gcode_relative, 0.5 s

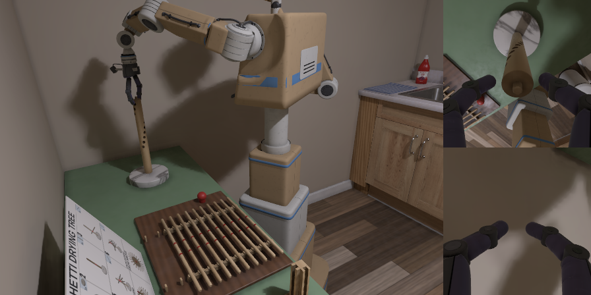R 358 -257 282, 89 11 -44, -7 99 11, 19, tips 0 -18 146, 0 17 146. L 508 297 379, 0 0 -100, 42 -91 0, 48, tips 0 33 146, 0 -32 147. Base. Camera -462 1095 654, 52 -76 -39, -84 -55 -5

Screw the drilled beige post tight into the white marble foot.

T1 G91 G1 X0.0 Y0.0 Z0.0 A0.0 B0.0 C0.0 S19.1
T2 G91 G1 X0.0 Y0.7 Z-0.1 A0.3 B0.0 C56.4 S48.6
